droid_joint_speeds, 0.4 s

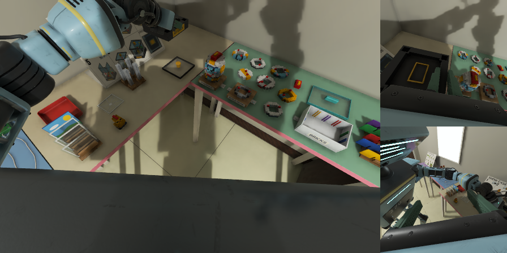R joints 112 31 -39 84 -47 89 -50, 468 -90 511, -30 88 -36, 90 39 20, 110. L joints 110 23 -78 64 -110 39 12, 782 87 246, 71 -45 -54, -53 -85 0, 18. Torso joints 397. Base. Head 3 60. Camera 182 4 525, 50 3 -87, 5 -100 0

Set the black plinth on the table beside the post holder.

[0.00, 0.01, 0.00, 0.03, 0.00, -0.01, 0.02, 0.00, 0.00, 0.02, 0.00, 0.04, -0.02, 0.01, 0.03, 1.00, 0.000, -0.037, 0.001, 0.000, 0.00, 0.00]
